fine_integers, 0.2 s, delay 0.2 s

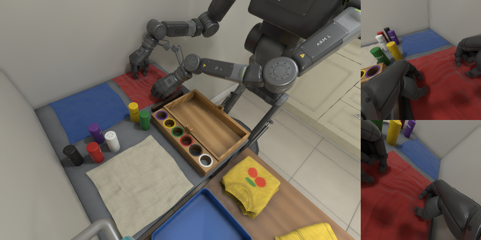R 450 -369 15, 2 0 -100, 100 0 2, 13, tips 15 27 124, 15 67 126, 6 44 74, -10 40 66, -21 39 60. L 453 -227 16, 1 -46 -89, -100 0 -2, 12, tips 15 -27 125, 15 -67 126, 6 -43 75, -10 -40 66, -21 -39 59. Base. Camera 817 289 608, -45 -43 -78, -76 64 8
44953,-36903,1540,22101,22105,173,1289,1505,2725,12448,1511,6666,12572,650,4364,7415,-964,3998,6611,-2111,3890,5971,45250,-22725,1555,19600,-19666,4901,1236,1488,-2744,12451,1476,-6659,12553,650,-4301,7461,-963,-3979,6560,-2148,-3912,5948,0,0,0

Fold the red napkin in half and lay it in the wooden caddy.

44865,-36899,1282,22111,22118,149,1626,1502,2398,12498,1495,6632,12567,639,4363,7465,-975,4007,6645,-2041,3893,5933,45184,-22635,1173,19631,-19693,4871,1799,1188,-2142,12552,1465,-6621,12549,642,-4310,7481,-969,-3992,6557,-2135,-3925,5957,1,-2,2
